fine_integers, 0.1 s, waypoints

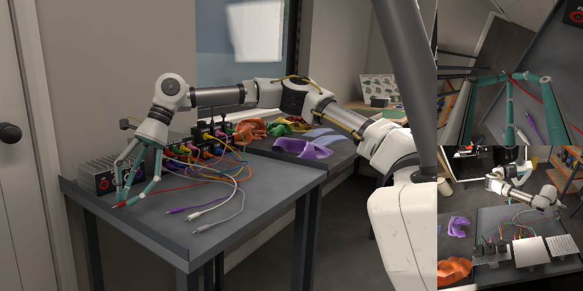R 686 184 51, -1 55 -84, 1 -84 -55, 11, tips 0 -11 199, 11 5 199, -11 5 199. Base. Camera 87 522 357, 64 -72 -26, -75 -66 0
68609,18441,5065,-25601,-179,128,1058,0,-1051,19878,1073,524,19943,-1141,537,19936,0,0,0

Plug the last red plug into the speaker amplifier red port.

68773,18968,4083,-25597,-33,55,0,0,-1016,19869,719,446,19838,-860,510,19805,-1,18,0
